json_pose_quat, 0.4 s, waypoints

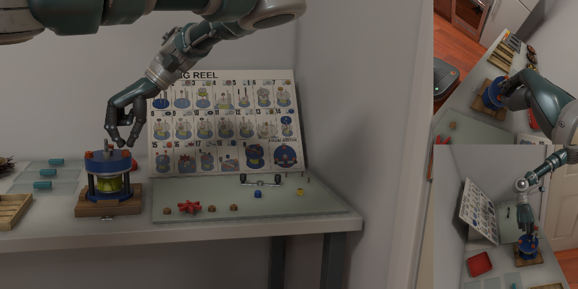R 486 -252 145, -5 8 -100, 4 100 7, 2, tips 13 39 124, 21 57 125, 4 55 125, -10 40 66, -21 39 59. Base. Camera -369 -321 361, 96 -14 -26, -14 -99 1
{"arm": {"position": [0.486, -0.252, 0.145], "rotation": [0.026, -0.020, -0.999, -0.038], "gripper": 0.002, "thumb": [0.013, 0.039, 0.124], "index": [0.021, 0.057, 0.125], "middle": [0.004, 0.055, 0.125], "ring": [-0.010, 0.040, 0.066], "little": [-0.021, 0.039, 0.059]}, "base": [0.000, 0.000, 0.000]}

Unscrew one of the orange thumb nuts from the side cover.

{"arm": {"position": [0.486, -0.250, 0.143], "rotation": [0.029, -0.267, -0.962, -0.039], "thumb": [0.013, 0.040, 0.124]}}
